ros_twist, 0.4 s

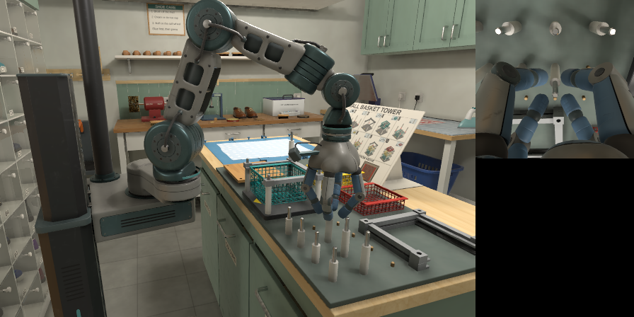R 383 -374 96, 0 0 -100, 80 60 0, 31, tips 0 -25 158, 24 0 158, 0 25 157, -25 0 157. Base. Camera -86 -868 391, 42 87 -26, 90 -43 -1

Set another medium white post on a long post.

twist: {linear: {x: 0.000, y: 0.001, z: -0.065}, angular: {x: 0.00, y: 0.01, z: 0.00}}
gripper: {position: 0.016}
thumb: {thumb_x: 0.000, thumb_y: 0.020, thumb_z: 0.000}
index: {index_x: -0.021, index_y: 0.000, index_z: 0.000}
middle: {middle_x: 0.000, middle_y: -0.017, middle_z: 0.000}
ring: {ring_x: 0.017, ring_y: 0.000, ring_z: 0.000}
cmd_vel: {linear: {x: 0.000, y: 0.000}, angular: {z: 0.000}}
